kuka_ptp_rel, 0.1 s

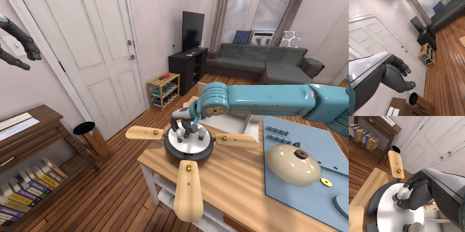R joints 108 31 -98 109 71 -55 43, 504 -25 192, 0 -1 -100, 73 69 0, 39, tips 15 19 125, 21 73 126, 4 73 126. L joints 141 75 -90 109 80 -79 36, 507 388 467, 34 1 -94, -94 -5 -34, 26, tips 15 -26 124, 21 -68 125, 5 -68 125. Torso joints 259. Base. Head 0 39. Camera 173 0 545, 78 0 -63, 0 -100 0

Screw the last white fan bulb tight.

R: PTP_REL {A1 -1.45, A2 -0.03, A3 1.69, A4 -3.36, A5 8.45, A6 0.35, A7 -15.82}
R: GRIP(37.5)
L: PTP_REL {A1 0.02, A2 0.06, A3 0.02, A4 0.02, A5 0.02, A6 -0.01, A7 -0.04}
L: GRIP(26.2)
